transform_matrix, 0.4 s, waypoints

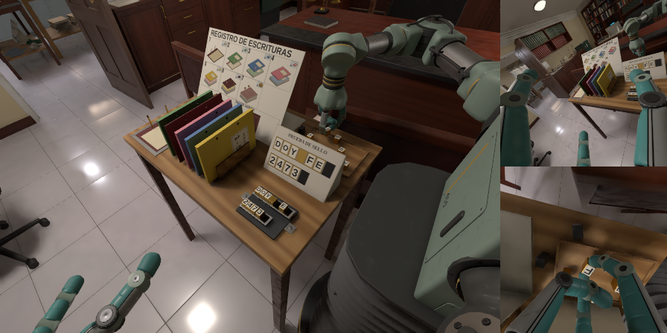R 425 -282 900, 0 0 -100, -92 39 0, 28, tips 0 29 102, 16 9 148, -15 9 148. L 434 389 1175, 54 -84 -7, -84 -54 -3, 142, tips 0 82 147, 71 -41 147, -71 -41 147. Camera 211 345 1411, 46 -51 -73, -80 -60 -8
right matrix: -0.386 -0.923 0.000 0.425 -0.923 0.386 -0.001 -0.282 0.001 0.000 -1.000 0.900; gripper: 0.028; thumb: 0.000 0.029 0.102; index: 0.016 0.009 0.148; middle: -0.015 0.009 0.148
left matrix: 0.012 -0.839 0.544 0.434 -0.078 -0.543 -0.836 0.389 0.997 -0.033 -0.072 1.175; gripper: 0.142; thumb: 0.000 0.082 0.147; index: 0.071 -0.041 0.147; middle: -0.071 -0.041 0.147

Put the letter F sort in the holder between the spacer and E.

right matrix: 0.328 -0.931 0.160 0.421 -0.945 -0.325 0.047 -0.237 0.008 -0.167 -0.986 0.986; gripper: 0.013; index: 0.007 0.007 0.145; middle: -0.006 0.008 0.144
left matrix: 0.011 -0.839 0.544 0.434 -0.078 -0.543 -0.836 0.390 0.997 -0.033 -0.072 1.175
